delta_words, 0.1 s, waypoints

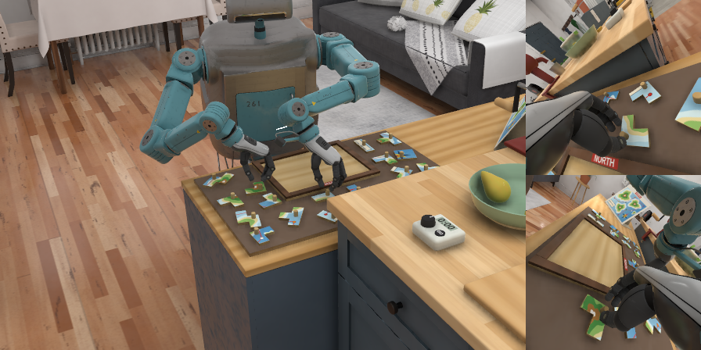R -70 907 1672, 0 100 0, 100 0 3, 18, tips 16 30 124, 24 64 125, 6 63 125. L 124 913 1614, 0 100 0, -88 0 48, 19, tips 15 -30 124, 24 -63 125, 6 -64 125. Base. Camera 968, -3 48 88, 100 6 0

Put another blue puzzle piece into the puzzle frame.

R down 1 tipaway 0t500500500i500500500m500500500 L down 16 close 1t500498500i500501500m500501500 B500500500
